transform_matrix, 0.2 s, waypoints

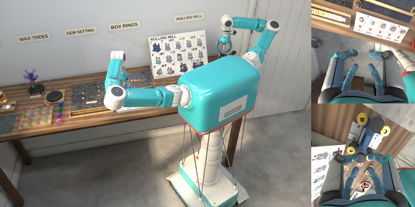R 327 -320 221, -1 1 -100, -74 67 1, 35, tips 0 -25 123, 24 0 123, 0 24 123, -24 0 123. L 347 434 227, 1 0 -100, 63 -78 0, 38, tips 0 25 123, 25 0 123, 0 -26 123, -26 0 123. Base. Camera -882 887 1252, 65 -35 -67, -51 -86 -5
right matrix: -0.670 -0.742 -0.005 0.327 -0.742 0.670 0.008 -0.320 -0.002 0.009 -1.000 0.221; gripper: 0.035; thumb: 0.000 -0.025 0.123; index: 0.024 0.000 0.123; middle: 0.000 0.024 0.123; ring: -0.024 0.000 0.123
left matrix: 0.779 0.627 0.009 0.347 0.627 -0.779 0.005 0.434 0.010 0.002 -1.000 0.227; gripper: 0.038; thumb: 0.000 0.025 0.123; index: 0.025 0.000 0.123; middle: 0.000 -0.026 0.123; ring: -0.026 0.000 0.123
base: 0.000 0.000 0.000

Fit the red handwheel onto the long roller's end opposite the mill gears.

right matrix: -0.671 -0.742 -0.006 0.327 -0.742 0.671 0.009 -0.321 -0.003 0.010 -1.000 0.221; ring: -0.023 0.000 0.123
left matrix: 0.780 0.626 0.008 0.347 0.626 -0.780 0.006 0.432 0.011 0.000 -1.000 0.228; middle: 0.000 -0.027 0.124; ring: -0.026 0.000 0.124
base: 0.006 -0.003 0.064
